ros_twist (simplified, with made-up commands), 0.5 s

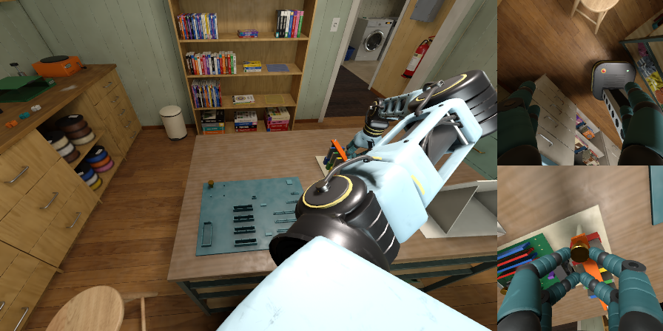R 68 -770 157, 3 -8 -100, 95 31 0, 19, tips 19 -18 130, 19 17 130, -19 6 127, -19 -6 127. L 299 357 231, 0 0 -100, 0 -100 0, 112, tips 19 66 131, 19 -66 131, -19 -66 131, -19 66 131. Base. Head -55 44. Camera 97 -68 661, 41 -59 -70, -82 -57 0

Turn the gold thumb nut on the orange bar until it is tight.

right_twist: {linear: {x: -0.020, y: 0.003, z: 0.000}, angular: {x: 0.00, y: 0.01, z: -1.17}}
right_gripper: {position: 0.022}
right_thumb: {thumb_x: 0.000, thumb_y: -0.029, thumb_z: 0.009}
right_index: {index_x: 0.000, index_y: 0.044, index_z: 0.016}
right_middle: {middle_x: 0.000, middle_y: 0.020, middle_z: 0.008}
right_ring: {ring_x: 0.000, ring_y: -0.020, ring_z: 0.008}
left_twist: {linear: {x: 0.001, y: 0.001, z: 0.000}, angular: {x: 0.00, y: 0.00, z: 0.00}}
left_gripper: {position: 0.112}
left_thumb: {thumb_x: 0.000, thumb_y: 0.000, thumb_z: 0.000}
left_index: {index_x: 0.000, index_y: 0.000, index_z: 0.000}
left_middle: {middle_x: 0.000, middle_y: 0.000, middle_z: 0.000}
left_ring: {ring_x: 0.000, ring_y: 0.000, ring_z: 0.000}
cmd_vel: {linear: {x: 0.000, y: 0.000}, angular: {z: 0.000}}
head: {pan: 0.00, tilt: 0.00}
